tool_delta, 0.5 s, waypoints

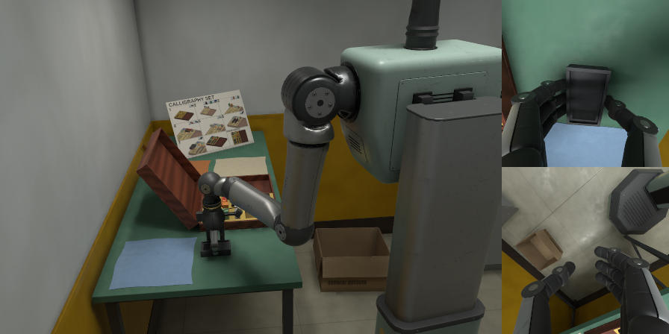R 506 701 1380, 0 100 0, -46 0 -89, 30, tips 0 -25 145, 23 23 147, 0 23 146, -23 23 146. L -151 832 1169, 0 100 2, 7 2 -100, 53, tips 0 36 145, 23 -34 146, 0 -34 146, -23 -34 146. Base. Camera 858, -2 42 91, 100 4 0

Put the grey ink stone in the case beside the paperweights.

R500500500500500500499t500500500i500500499m500500500r500499499 L501499470500500500485t500480495i500511499m500512498r500512498
